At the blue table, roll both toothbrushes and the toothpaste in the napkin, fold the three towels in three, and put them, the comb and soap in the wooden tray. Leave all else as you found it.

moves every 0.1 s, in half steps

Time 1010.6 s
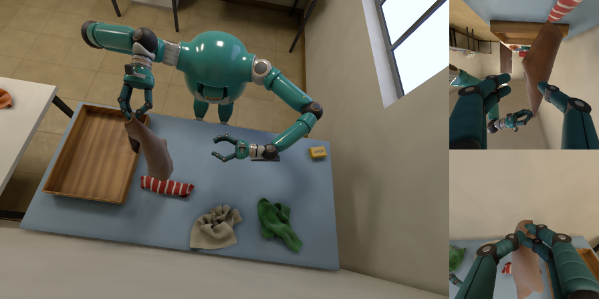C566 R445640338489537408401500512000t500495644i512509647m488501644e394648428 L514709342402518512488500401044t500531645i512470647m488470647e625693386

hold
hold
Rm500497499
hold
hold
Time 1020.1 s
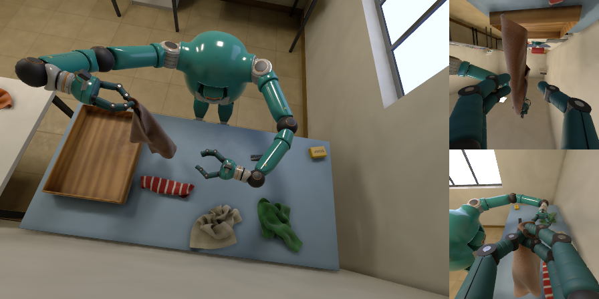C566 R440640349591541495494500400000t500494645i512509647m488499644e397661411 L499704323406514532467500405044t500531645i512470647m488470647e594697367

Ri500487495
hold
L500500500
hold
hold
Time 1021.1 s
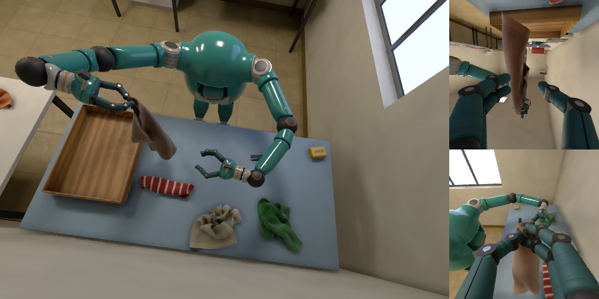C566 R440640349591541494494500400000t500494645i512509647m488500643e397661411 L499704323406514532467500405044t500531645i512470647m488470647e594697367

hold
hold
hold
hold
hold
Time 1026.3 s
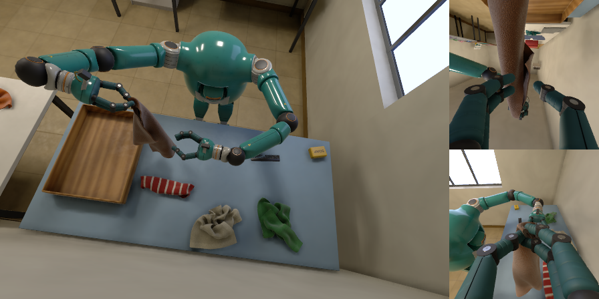C566 R440640350591541494494500400000t500494645i512509647m488500643e397661411 L474688335403509523477500403029t500524646i512477647m488477647e589689367

L456538501t500497499i500503499m500503499
L461532503t500492497i500507498m500507498
L477520502t500502501i500499501m500499501
L494506500
Lt500504502
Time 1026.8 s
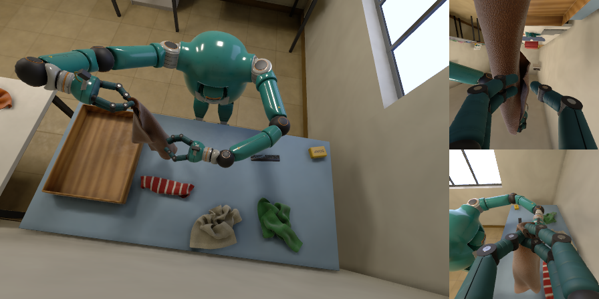C566 R440640349591541494494500400000t500494645i512509647m488500643e397661411 L466694335403509523477500403021t500520645i512481646m488481646e583693365

hold
hold
L478494504500508500500
L456490507500518500500
L444490509500522500500
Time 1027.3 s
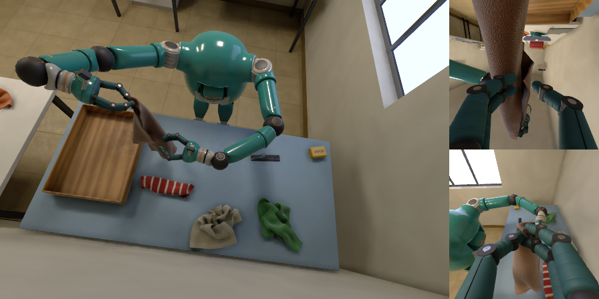C566 R440640350591541494494500400000t500494645i512509647m488500643e397661411 L460693336405509531469500405024t500521646i512480647m488480647e576693364

L446490509500518500500
L456494507500510500500
L466496506
L472498504
L473498503
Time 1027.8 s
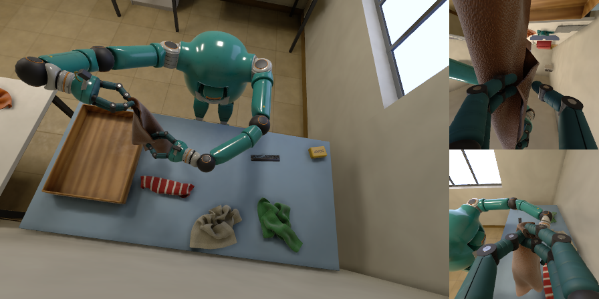C566 R440640350591541494494500400000t500494645i512509647m488500643e397661411 L449692337408509537463500407024t500521646i512480647m488480647e560692364

L478500504
L484500502
hold
hold
hold
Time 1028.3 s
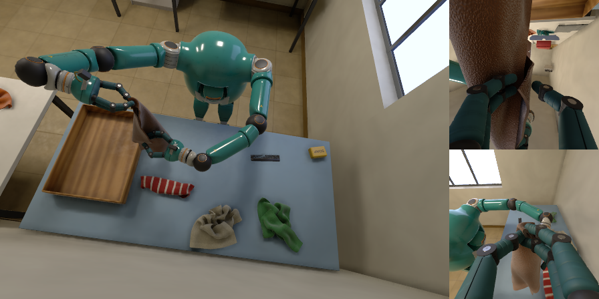C566 R440640349591541494494500400000t500494645i512509647m488500643e397661411 L446692338408509537463500407024t500521646i512480647m488480647e556692365

hold
hold
hold
hold
hold
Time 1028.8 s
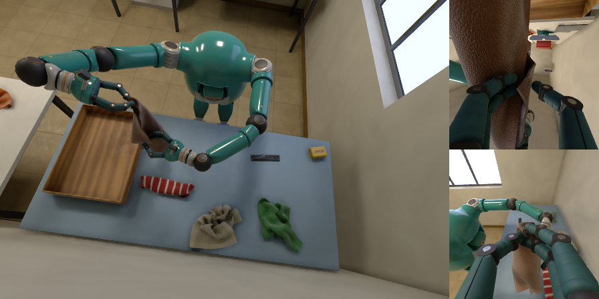C566 R440640349591541494494500400000t500494645i512509647m488500643e397661411 L446692338408509537463500407024t500521646i512480647m488480647e556692365

hold
hold
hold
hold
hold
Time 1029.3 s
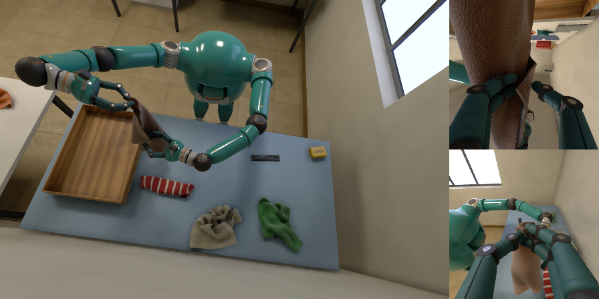C566 R440640349591541494494500400000t500494645i512509647m488500643e397661411 L446692338408509537463500407024t500521646i512480647m488480647e556692365

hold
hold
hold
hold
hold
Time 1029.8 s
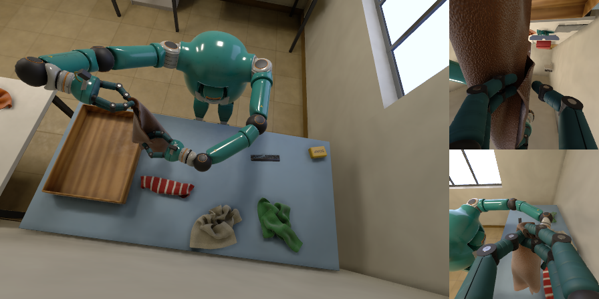C566 R440640349591541494494500400000t500494645i512509647m488500643e397661411 L446692338408509537463500407024t500521646i512480647m488480647e556692365

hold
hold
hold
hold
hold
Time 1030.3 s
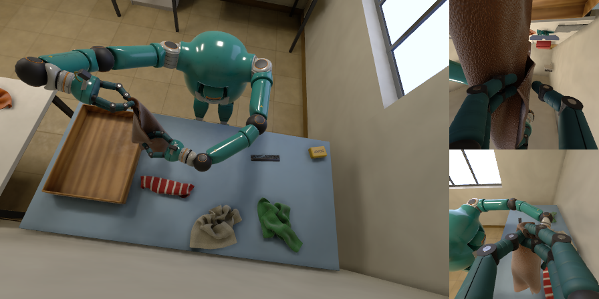C566 R440640349591541494494500400000t500494645i512509647m488500643e397661411 L446692338408509537463500407024t500521646i512480647m488480647e556692365

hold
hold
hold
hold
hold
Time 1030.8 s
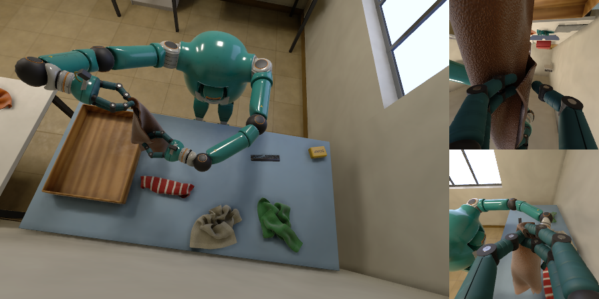C566 R440640349591541494494500400000t500494645i512509647m488500643e397661411 L446692338408509537463500407024t500521646i512480647m488480647e556692365

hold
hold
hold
Lt500499500i500501500m500501500
L499500504t500495500i500505500m500505500
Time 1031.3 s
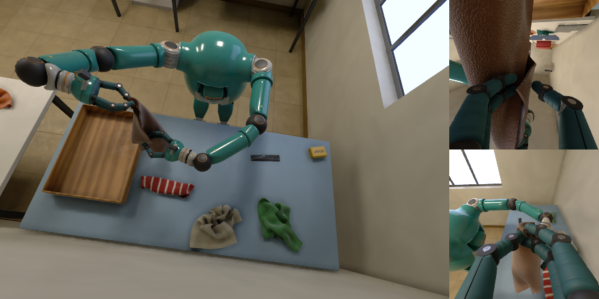C566 R440640349591541494494500400000t500494645i512509647m488500643e397661411 L446692338408509537463500407023t500521646i512481647m488481647e556692365

L500500506
L501500504t500495500i500505500m500505500
L501500502t500495500i500505500m500505500
Lt500495500i500505500m500505500
Lt500495500i500505500m500505500
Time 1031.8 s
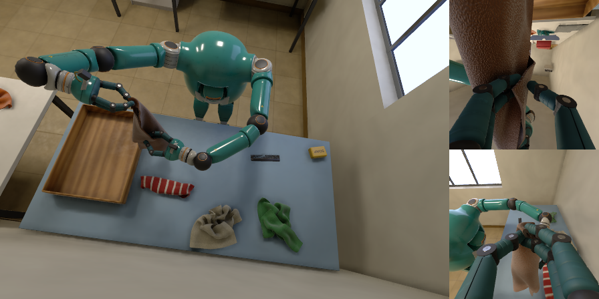C566 R440640349591541494494500400000t500494645i512509647m488500643e397661411 L446692339408509537463500407007t500513646i512488647m488488647e557692364

Lt500495500i500505500m500505500
Lt500495500i500505500m500505500
Lt500495500i500505500m500505500
Lt500495500i500506500m500506500
Lt500494499i500506499m500506499
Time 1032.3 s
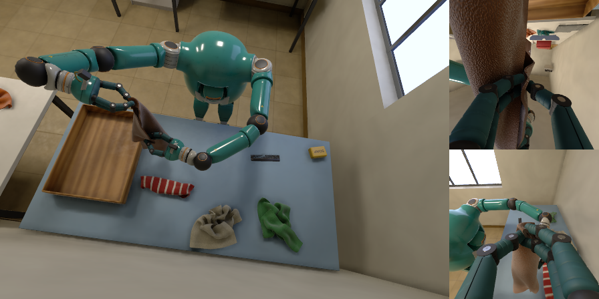C566 R440640349591541494494500400000t500494645i512509647m488500643e397661411 L446692339408509537463500407000t500509647i512493648m488493648e557692364

Lt500498499i500507499m500507499
Lt500487494i500510495m500510495
Lt500477488i500517491m500517491
Lt500470482i500523487m500522487
hold
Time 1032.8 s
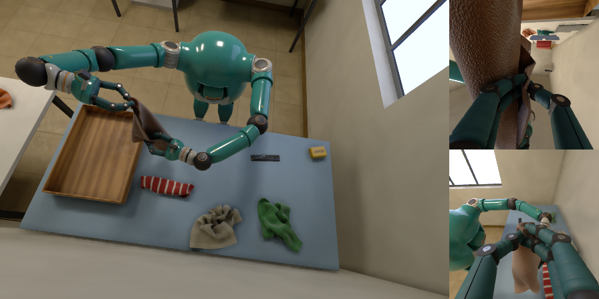C566 R440640349591541494494500400000t500494645i512509647m488500643e397661411 L446692339408509537463500407000t500507646i512495647m488495647e557692364

Li500522488
hold
hold
hold
hold
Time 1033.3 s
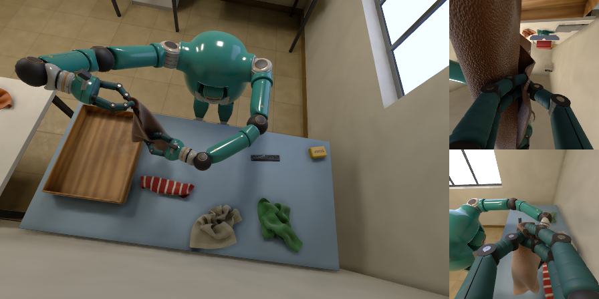C566 R440640349591541494494500400000t500494645i512509647m488500643e397661411 L446692339408509537463500407000t500507646i512496647m488495647e557692364

hold
hold
hold
hold
hold
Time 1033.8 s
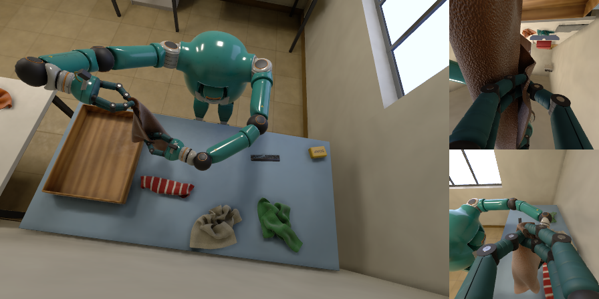C566 R440640349591541494494500400000t500494645i512509647m488500643e397661411 L446692339408509537463500407000t500507646i512496647m488495647e557692364

hold
hold
hold
hold
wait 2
R510502505 L508498497489502500500
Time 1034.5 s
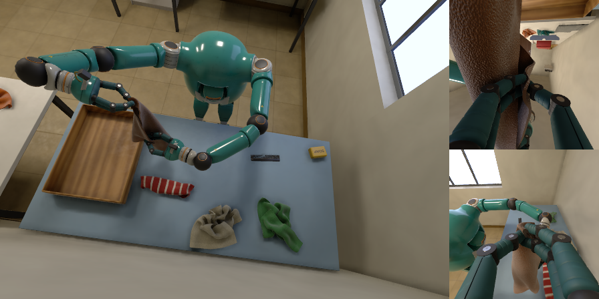C566 R440640349591541494494500400000t500494645i512509647m488500643e397661411 L446692339408509537463500407000t500507646i512496647m488495647e557692364

R519504512499500503500 L515494495479506501500
R525506517499502504500 L521492493475506500500
R527508516499502504500 L523492492475506500500
R528508518499502504500 L525492491475506500500
R530508519499502504500 L525492491475506500500
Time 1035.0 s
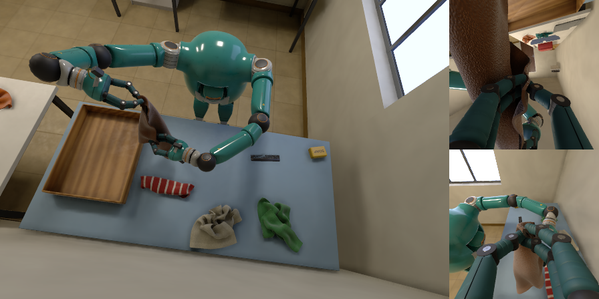C566 R446642354589544493493499400000t500494645i512509647m488500643e392663416 L452690337410517539458480412000t500507646i512496647m488495647e559688365

R533508520499502504500e485498524 L526490491475504500500
R533510520499502504500 L528490490475504500500
R533510522498502505500 L529490492475506500500
R535512522499502504500 L529492492477506500500
R535508522499502504500 L529490492475506500500
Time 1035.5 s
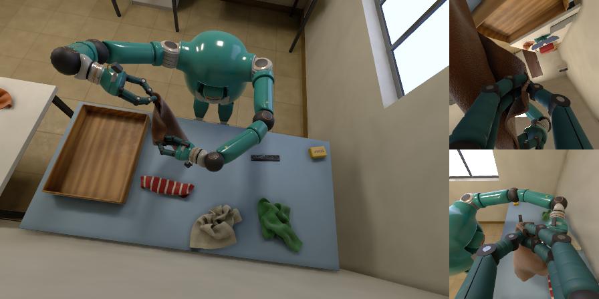C566 R455644359587548490491497400000t500494645i512509647m488500643e389663421 L459688335411526538454462420000t500507646i512496647m488496647e563684365

R535508522498502505500 L531490491474506499500
R538510523499502504500 L529488492474506499500
R538510523499502503500 L529486492475506500500
R535510522499502503500 L530488494477506500500
R534512520499502504500 L528488496477504500500
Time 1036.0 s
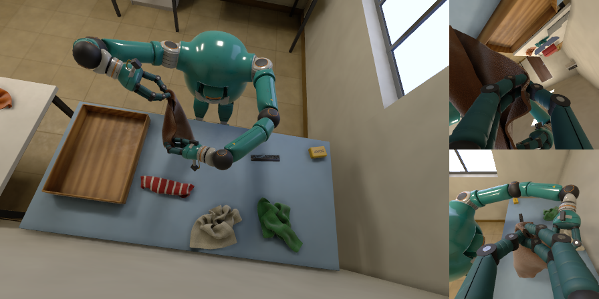C566 R466647365585551488488495401000t500494645i512509647m488500643e387662424 L468685332414536536449443436000t500507646i512496647m488496647e567679365

R534512520499502504500 L528486496475504500500e527476505
R537512521499502504500e500492511 L529482498475506500500
R540514522498502505500 L530478502475506500500
R540514524498502505500 L533474503475506500500
R542514523499502504500 L535474503477506500500
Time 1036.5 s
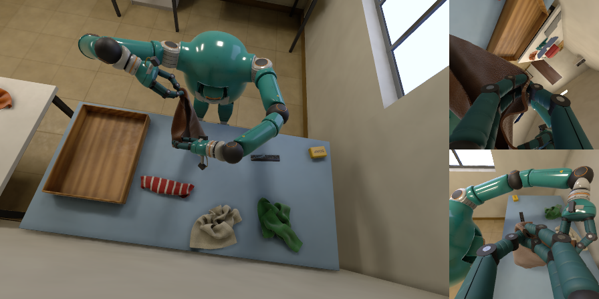C566 R476651371582555485487493401000t500494645i512509647m488500643e387661426 L476680332416544530446429454000t500507646i512496647m488496647e575673367

R544514523499502504500 L535472503477506500500
R544516523499502504500 L534470505475506500500
R542516523499502504500 L534468507475504500500
R542516523499502504500 L532470508477504500500
R541516521499502504500 L532468506477506500500
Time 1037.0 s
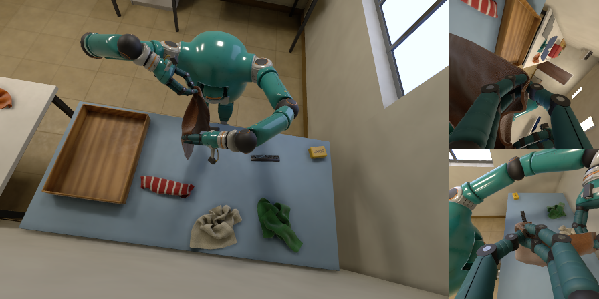C566 R488655378579558483485492401000t500494645i512509647m488500643e389659425 L486672334417551523444421474000t500507646i512496647m488496647e583668370

R539514520499502504500 L530472506475506500500
R536512517498502505500e512482498 L528474507475506500500
R533512516498502505500 L525474506475506500500
R529512517499502504500 L523474505477506500500
R524510515499504504500 L520482503477506500500
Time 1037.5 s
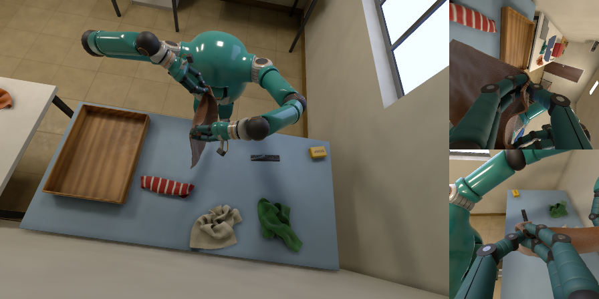C566 R498659383576562481483490402000t500494645i512509647m488500643e392654423 L493664335418556515443418497000t500507646i512497647m488496647e589664373

R520508510 L516486503477504500500
R510504505499500503500 L510490503485502499500
L503496501
R500500500500500500500
R500500500
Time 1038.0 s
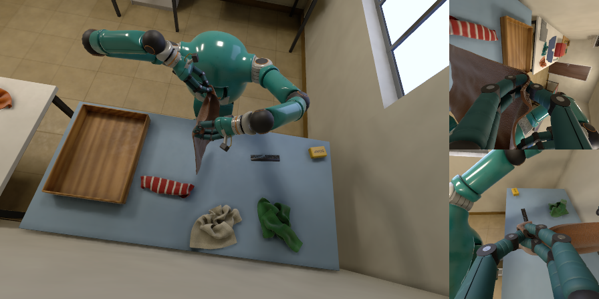C566 R500660384575563479482489402000t500494645i512509647m488500643e394653423 L495662335419558510443418507000t500507646i512497646m488496647e591662375

hold
hold
R500514500 L499514496
R498530501 L497530491
R497538499 L496540489
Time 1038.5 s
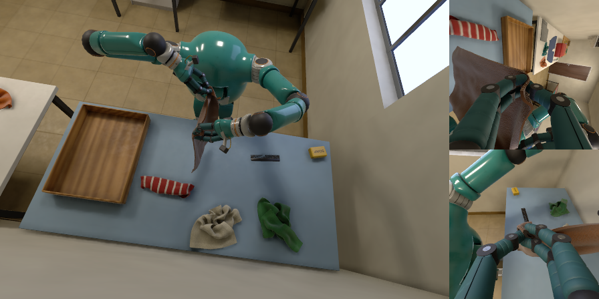C566 R500663384575563479482489402000t500494645i512509647m488500643e393654423 L495665334419558510443418507000t500507646i512497646m488496647e592664374

R496540499 L495540491e507514495
R489542504 L489540493e505516496
R480542505 L480540498e500518494
R470544504 L468546501e490516491
R462542505 L460542501e484510491
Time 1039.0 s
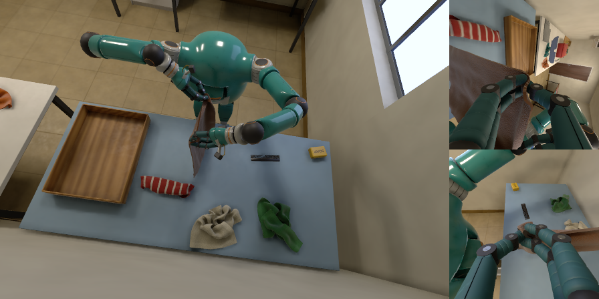C566 R496675385575563479482489402000t500494645i512509647m488500643e387660427 L491677333419558510443418507000t500507646i512497646m488496647e592668372

R458544506 L456544503
R456544507 L455544503
R456544507502500506500 L457546505
R458544506503502509500 L457544505
R456546507502502512500t500513493i500485493m500496498 L455548505499500498500
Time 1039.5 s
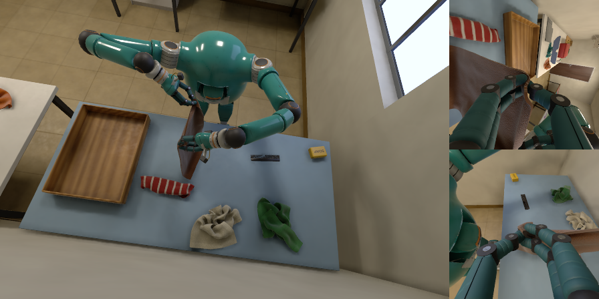C566 R484687386573566479482489402000t500494645i512509647m488500643e380666437 L479689334419558510443418507000t500507646i512497646m488496647e586673369

R452550508502502512500t500510495i500487495m500498499 L451550507499500496500
R450550507502502512500t500513493i500485494m500496498 L448550508
R450550507502502512500t500510495i500488495m500498499 L447550506499498498500
R450550507502502512500t500513493i500486493m500496498 L449552505501498496500
R448550508501500510500t500512494i500487494m500497499 L447550506
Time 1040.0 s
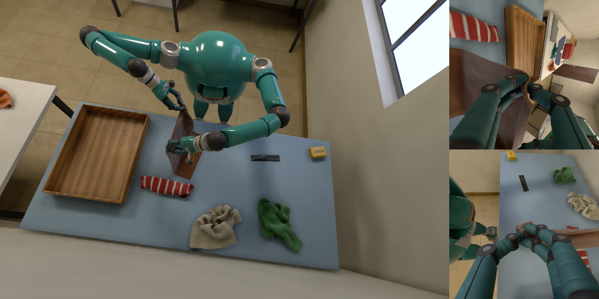C566 R470701388564573479481488403000t500494645i512509647m488500643e376670448 L464704336421560510440420507000t500507646i512497646m488496647e575678366

R448548508501500510500t500514493i500485494m500495498 L447548506499500498500
R450548509502502512500t500511495i500486495m500497499 L450546507497500499500
R454544508502502512500t500514493i500484494m500495498 L453544506497500497500
R458542506502502512500t500516491i500482492m500493497 L455544505
R460538506502502512500t500519489i500480491m500491495 L459538504499498498500
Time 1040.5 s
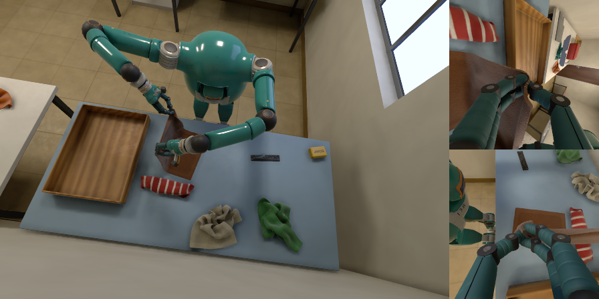C566 R457713390557579479481488403000t500494645i512509648m488499644e375672459 L452715338422562510438422508000t500507646i512497646m488496647e563683365

R463534504502502512500t500522487i500478489m500489494 L463534504501498497500
R470528504500502513500t500524485i500477488m500488493 L470528504499500496500
R476524504501502510500 L475524502499500496500
R486512503500502506500t500521487i500479489m500490494 L485512501
Rt500515492i500483493m500495498
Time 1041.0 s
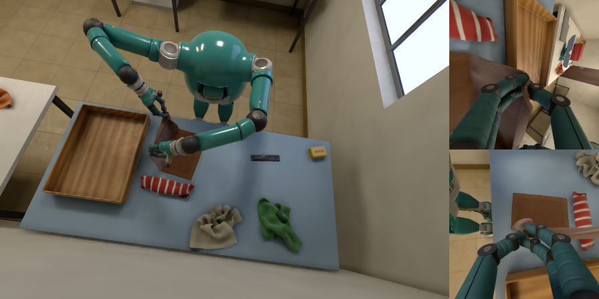C566 R449721391549585479480487403000t500495645i512508647m488498643e375673463 L443724339424564510436423508000t500507646i512497646m488496647e555686366

R502500499501500502500t500510495i500488495m500499500
hold
R500500500i500487495
hold
hold
L500500500
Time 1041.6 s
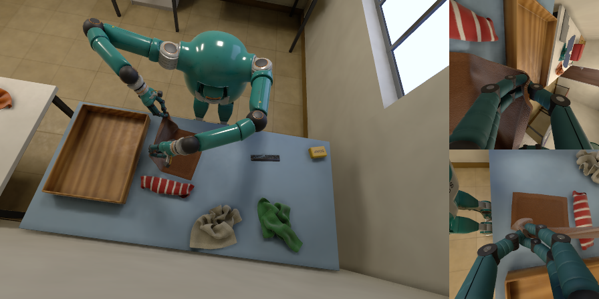C566 R448722391548585478480487403000t500494645i512509648m488499644e375673462 L443724339424564509436423508000t500507646i512497646m488496647e555686365

hold
hold
R494510500508502506500 L487512500500504500500
R487522500517504511500 L473524501500508500500
R482530498517504513500 L462532501500510500500
R478532499518506515500 L458534500500510500500
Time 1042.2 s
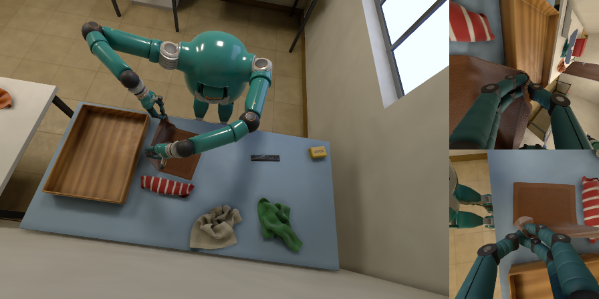C566 R445727390540591487478495403000t500494645i512509648m488499644e375673457 L437729339425564514437424512000t500507646i512497646m488495647e548690367

R479536501520506514500t500512494i500486494m500496498 L458536502500510500500
R481536500518506515500t500515492i500484493m500494497 L462536501498510501500
R487536498518506515500t500517491i500482492m500492496 L471538497498510501500
R493536498518504515500t500520489i500480491m500491495e505502454 L482538496498508501500
R504536494514502514500t500522487i500478489m500489494 L494536496500504500500
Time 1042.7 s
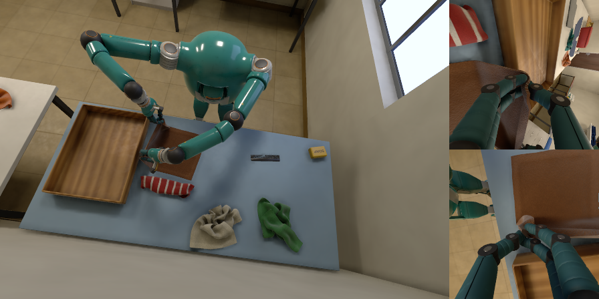C566 R441737390527596501473508404000t500495645i512509648m488498644e375674446 L429740339426564521438424518000t500506646i512497646m488495647e532699372

R517534494512498515500t500524485i500476488m500487493 L506534494
R530534494512498517500 L516534492
R537536491510498518500m500488493 L523536492
R539536490510498516500 L525534491
R539536490510498516500 L526536489
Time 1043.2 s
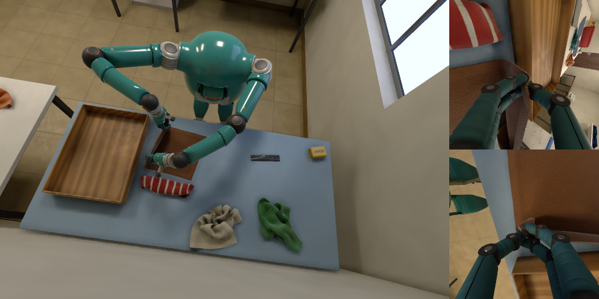C566 R449746388512599510472513405000t500495645i512508647m488497643e381677426 L434750338426564521438423518000t500506646i512497646m488495647e535704371

R537540491507498514500 L526540491
R533546492505498513500 L526542491
R532548493504498511500 L528546488
R532550493504496511500e539518442 L528548488e518520498
R532550493504496511500e543518442 L528546488
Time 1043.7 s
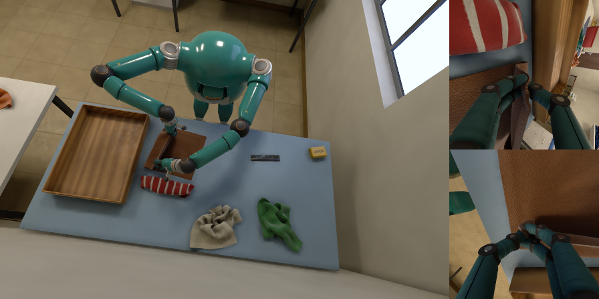C566 R457759385499599515473514405000t500496645i512508647m488497643e391682408 L442762336426564521438423518000t500506646i512497646m488495647e541711370

R530546496503498509500 L528542488
R525540498504498511500 L525538491
R518530498504498511500 L516528492
R513518500 L509514495
L503504497
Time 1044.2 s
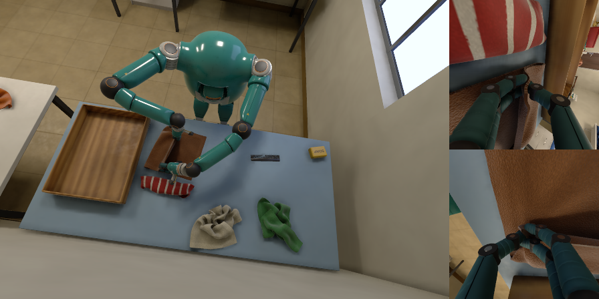C566 R462767384490598517472514405000t500496645i512508647m488497643e401687397 L446770334426564521438423518000t500506646i512497646m488495647e544716369

hold
hold
R503504501t500521487i500478489m500490494
R505506502t500515491i500482492m500494497
R506506506t500512494i500485494m500497499
R507504513t500509495i500487495m500499499
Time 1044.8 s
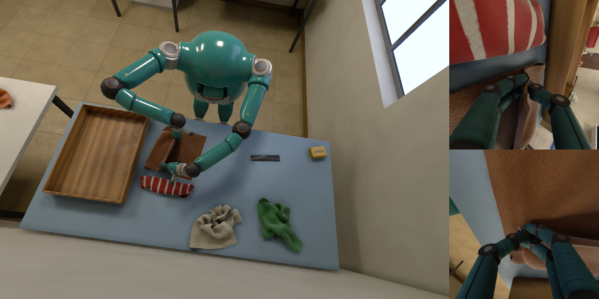C566 R463768384490598517473513405000t500495645i512509648m488498644e401687397 L446770334427564521438424518000t500506646i512497646m488495647e544716370

R508504516t500507496i500489496m500501500
R508504516t500506497i500490496
R506504517t500505498m500501501
R506504517i500490496m500501501
R506502517t500504498m500501501
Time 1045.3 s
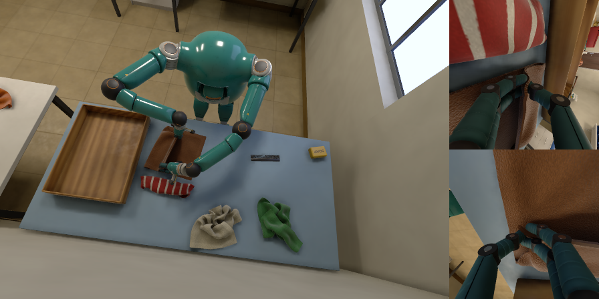C566 R464769387490598516472513405000t500495645i512511648m488501645e401688396 L446770335427564522438424518000t500506646i512497646m488495647e544716370

R506502517i500490497m500501501
R505502513t500503499
Rt500502499
hold
hold
R501490502t500507497i500486495m500497499
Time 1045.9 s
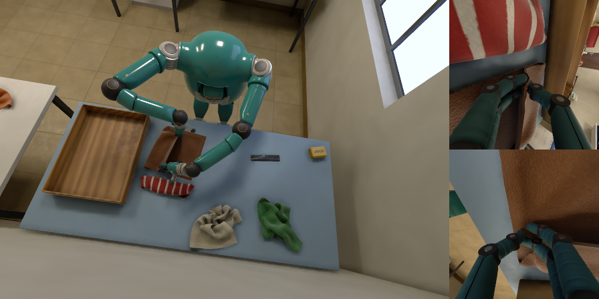C566 R465769389490598517472513405000t500496645i512512649m488501645e402688396 L446770335427564522438424518000t500506646i512497646m488495647e544716370

R498478501t500513493i500480492m500492496
R497474499t500518489i500476489m500488494
R497476499
R501484502t500509494i500486493m500497498
R504492505t500492499i500501496m500512501
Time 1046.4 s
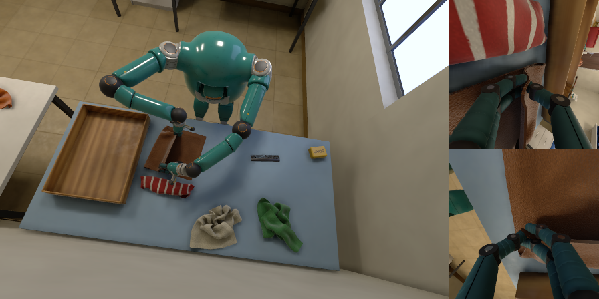C566 R464763389491598517472514405000t500497644i512510649m488499644e400685398 L446770334427564521438423518000t500506646i512497646m488495647e544716370

R504496505t500481501i500512498m500522502
R505496507t500478502i500513498
R505496507t500481502i500512499m500517502
R504494505t500493501i500508500m500511501
R504496505t500499500i500505500m500508501
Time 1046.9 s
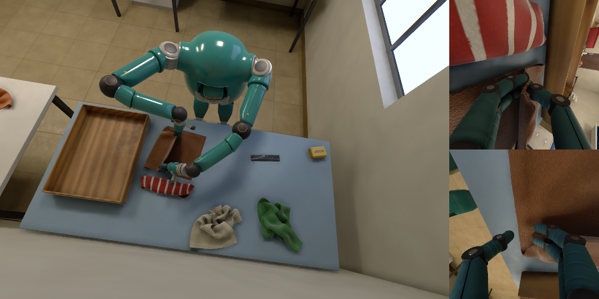C566 R465762390491598517473514405033t500474645i512525646m488522646e401684397 L446770334426564521438424518000t500506646i512497646m488495647e544716369

R504496505m500506500
R504496505i500500501m500504500
R504494505t500501500i500498500m500502500e506490498
R507484508i500497500m500500501
R510476509i500496499m500499500
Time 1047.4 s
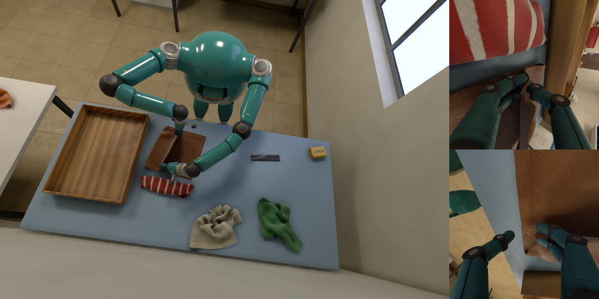C566 R466760392491598517473514405035t500476645i512527647m488528647e402682397 L446770334427564521438424517000t500506646i512497646m488495647e545716369

R506482506i500496499m500498500
Ri500496500m500496500
Rm500496500
hold
hold
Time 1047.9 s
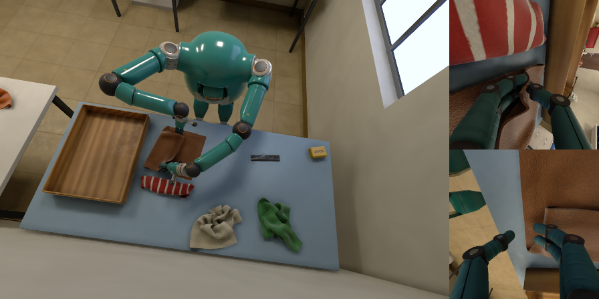C566 R467758393491598517473514405031t500476645i512523646m488524647e402681397 L446770334426564521438424518000t500506646i512497646m488495647e545716369

hold
hold
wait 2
R499496498498502501500t500499500i500501500
R490480497495514498500t500491500i500510500m500509500 L501498502502500506500
R482464496494526494500t500489500i500511500m500510500 L501494502505500513500
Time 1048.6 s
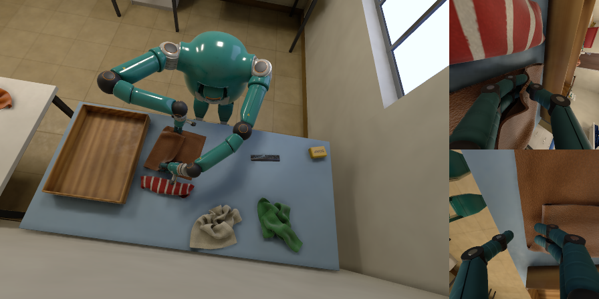C566 R466755392494599515466512407039t500472645i512527647m488527647e400680399 L446769334425562522440421517000t500506646i512497646m488495647e545716369

R477454495492530494500m500509500 L499492503503500516500
R475448494492532494500i500505500 L497492503503502516500
R473454495492532494500 L499494503505502515500
R473464497492530494500 L499496503505500513500i500519489m500521489
R473472497496528495500e474484545 L499496503t500481488i500513492m500514492
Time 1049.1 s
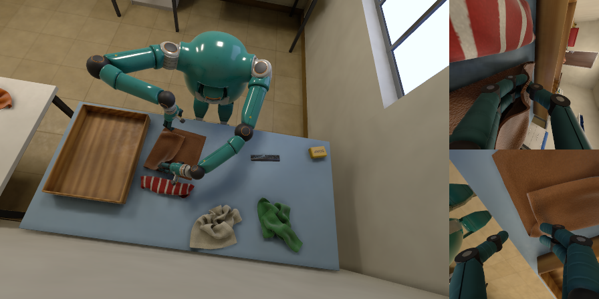C566 R459743391503600508441508420052t500465645i512534647m488534647e390674413 L446767335417551524451414514000t500506646i512497646m488495647e548722370

R476480498499526496500e478486540 L501496502501500502500t500496496i500499498m500501497
R476488498499526496500 L499496503t500507499i500490500m500492499
R477492500500526494500 Lt500509500i500489501m500491500
R477490500500526494500 L499500503t500509501i500490501m500491501
R477492502501526496500 Lt500505501i500495501m500495501
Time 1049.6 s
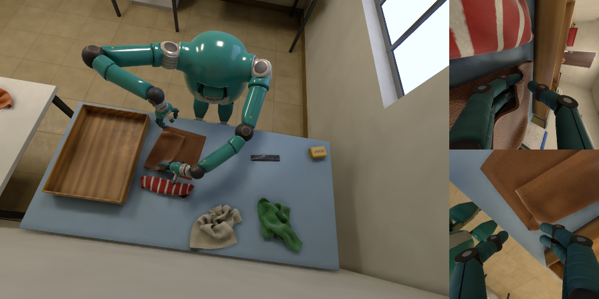C566 R452739390510599506423511437052t500465645i512534647m488534647e383673424 L445767336417550524452414514012t500515645i512486647m488486646e549721370

R479492501501528496500 L501500504t500501500i500499500m500499500
R480492498502528495500 L502500506
R480494498503528497500 L503500509m500501500
R480494498503528497500 L503500509
R483494500503528497500 L504500511
